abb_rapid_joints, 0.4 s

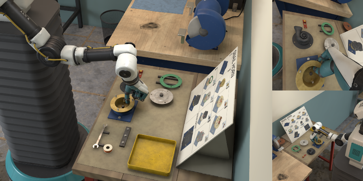R joints 32 2 69 18 -91 -41, 522 -203 34, -29 -15 -95, 67 68 -31, 0, tips 15 34 124, 17 51 124, 6 43 68, -10 42 60, -21 40 55. Torso joints 450. Base. Camera 733 -1254 1010, -13 75 -65, 98 17 0
MoveAbsJ [32.3,1.7,69.2,18.4,-91.2,-41.5], vmax, fine, tool0;
g_MoveTo 0.0;
Set_thumb [15.1,33.6,123.8];
Set_index [16.9,50.6,123.8];
Set_middle [6.3,43.5,67.8];
Set_ring [-9.6,41.5,60.0];
Set_little [-21.2,40.4,54.6];
Set_torso [450.4];
Set_base [0.0,0.0,0.0];

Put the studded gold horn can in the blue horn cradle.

MoveAbsJ [32.2,1.7,69.0,18.3,-91.1,-41.6], vmax, fine, tool0;
g_MoveTo 7.9;
Set_thumb [15.0,25.8,123.6];
Set_index [15.6,60.7,124.3];
Set_middle [6.3,44.0,65.1];
Set_ring [-9.7,41.7,58.6];
Set_little [-21.4,40.6,53.2];
